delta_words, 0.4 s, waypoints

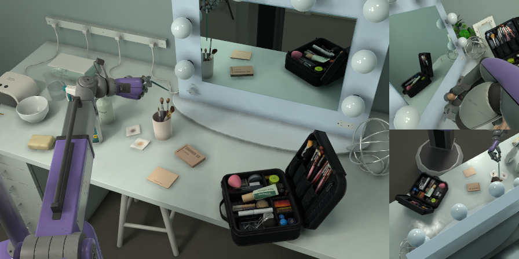R -217 970 1357, 40 42 81, 91 -7 -42, 0, tips 14 41 122, 23 56 121, 7 55 123, -8 30 69, -17 31 62. Camera 1290, -3 67 74, 100 4 0

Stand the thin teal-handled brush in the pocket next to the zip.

R right 75 up 15 near 54 tipnear 2 cw 9 tipleft 2t501500500i501500500m500499500r500500504l500500505
